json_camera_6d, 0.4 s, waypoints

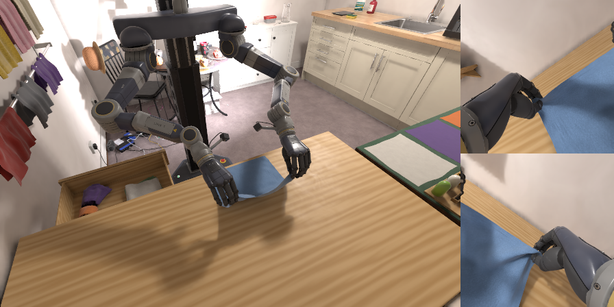R 6 143 686, 34 88 32, 44 15 -88, 0, tips 16 43 123, 21 57 125, 4 56 125, -12 52 122, -28 53 109. L 218 73 752, 9 97 23, -26 -20 94, 0, tips 15 -43 122, 20 -56 124, 4 -58 124, -13 -54 122, -28 -56 109. Base. Camera 1449, -3 -74 -67
{"right": {"position": [0.006, 0.143, 0.686], "rotation": [0.829, -0.445, 0.338, 0.442, 0.152, -0.884], "gripper": 0.000, "thumb": [0.016, 0.043, 0.123], "index": [0.021, 0.057, 0.125], "middle": [0.004, 0.056, 0.125], "ring": [-0.012, 0.052, 0.122], "little": [-0.028, 0.053, 0.109]}, "left": {"position": [0.218, 0.073, 0.752], "rotation": [-0.960, 0.146, -0.237, -0.264, -0.205, 0.943], "gripper": 0.000, "thumb": [0.015, -0.043, 0.122], "index": [0.020, -0.056, 0.124], "middle": [0.004, -0.058, 0.124], "ring": [-0.013, -0.054, 0.122], "little": [-0.028, -0.056, 0.109]}, "base": [0.000, 0.000, 0.000]}

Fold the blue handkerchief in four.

{"right": {"position": [-0.013, 0.107, 0.705], "rotation": [0.829, -0.445, 0.339, 0.443, 0.153, -0.883], "gripper": 0.000, "thumb": [0.016, 0.049, 0.121], "index": [0.021, 0.052, 0.124], "middle": [0.004, 0.055, 0.124], "ring": [-0.012, 0.052, 0.122], "little": [-0.028, 0.053, 0.109]}, "left": {"position": [0.201, 0.036, 0.772], "rotation": [-0.961, 0.146, -0.236, -0.263, -0.207, 0.942], "gripper": 0.000, "thumb": [0.016, -0.046, 0.121], "index": [0.020, -0.053, 0.123], "middle": [0.004, -0.058, 0.124], "ring": [-0.013, -0.054, 0.122], "little": [-0.027, -0.056, 0.109]}, "base": [0.000, 0.000, 0.000]}
